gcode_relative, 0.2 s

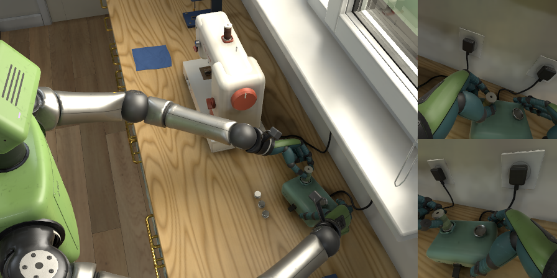R 757 -104 45, 0 69 -72, 100 0 0, 96, tips 15 -14 122, 21 106 124, 4 106 124, -12 103 122, -28 101 104. L 756 -1 99, 35 -68 -65, -89 -46 1, 11, tips 16 -29 124, 15 -65 125, 6 -45 62, -10 -43 56, -22 -41 51. Camera 210 -652 1144, 23 62 -75, 94 -35 0

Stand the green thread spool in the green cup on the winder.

T1 G91 G1 X0.0 Y0.0 Z0.0 A0.0 B0.0 C0.0 S89.9
T1 M100 (index) 0.1 0.9 -0.6
T2 G91 G1 X-0.5 Y-0.1 Z0.3 A0.0 B0.0 C0.0 S13.1
T2 M100 (thumb) 0.0 2.3 0.1
T2 M100 (index) -0.2 -2.1 0.0
